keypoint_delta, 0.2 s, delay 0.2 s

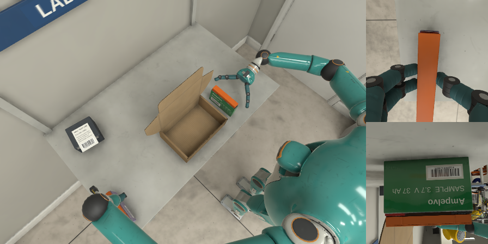R 255 926 521, -65 41 -64, 70 1 -71, 126, tips 0 -102 126, 12 102 129, -12 102 128. L -236 885 11, -4 100 3, 75 1 66, 18, tips 0 18 144, 12 -18 145, -12 -17 145. Base. Camera 996, 2 93 37, 100 -3 0

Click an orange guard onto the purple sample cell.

R497499499500501501500501501t500501501i500500500m500499500 L499511501491500488513501508t500474487i500521492m500522491 B500500500
